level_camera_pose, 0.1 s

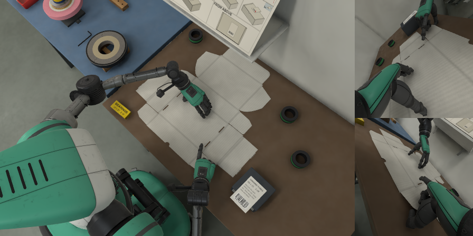R -27 1182 244, 4 99 17, 17 -17 97, 56, tips 16 21 106, 26 140 100, 6 44 74, -10 40 66, -21 39 60. L -49 1166 511, 3 100 0, -74 2 67, 96, tips 15 12 123, 21 -106 124, 4 -106 126, -13 -107 122, -28 -104 102. Base. Camera 1183, -10 92 37, 99 11 0
R493796311504599517517483597056t500500500i500500500m500500500r500500500l500500500 L488792378503600500426502567096t500500500i500500500m500500500r500500500l500500500 B500500500

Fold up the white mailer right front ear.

R494796315505598518521481596056t499500500 L487795378499600502426498567096m498498501
